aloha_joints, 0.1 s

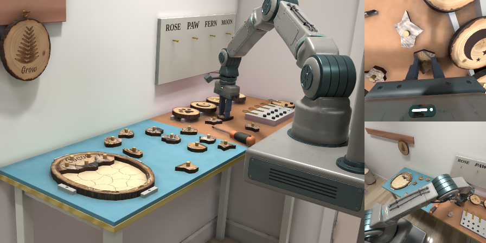R joints 46 63 12 70 -13 48 -94, 555 -403 804, 1 1 -100, 89 -46 0, 28. Torso joints 544. Base. Camera -277 1208 1331, 51 -80 -30, -83 -55 6
[0.802, 1.101, 0.208, 1.221, -0.234, 0.844, -1.643, 0.26, 0.544, 0.000, 0.000, 0.000]

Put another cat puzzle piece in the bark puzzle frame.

[0.802, 1.099, 0.206, 1.228, -0.235, 0.834, -1.641, 0.26, 0.544, 0.000, 0.000, 0.000]
